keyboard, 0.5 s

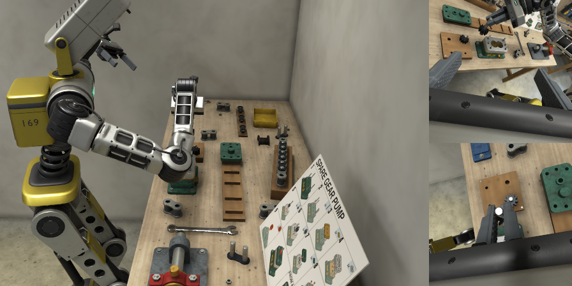R -78 629 1376, 1 79 62, 100 0 -1, 11. L -327 477 1510, 69 47 -54, -40 -37 -84, 110. Base. Camera 826, 1 47 88, 100 -2 0

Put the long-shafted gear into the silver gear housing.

R> a14 f14 s82 x11
